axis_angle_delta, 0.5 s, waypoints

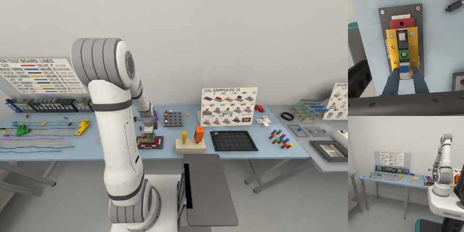R 69 -378 97, 0 0 -100, 0 -100 0, 24. Base. Head -90 46. Camera -77 69 738, 0 -70 -72, -100 0 0

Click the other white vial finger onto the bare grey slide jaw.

position: 0.0 0.0 2.1; rotation: 0.32 0.07 -0.94 0.3; gripper: 2.8
head: 0.1 0.0
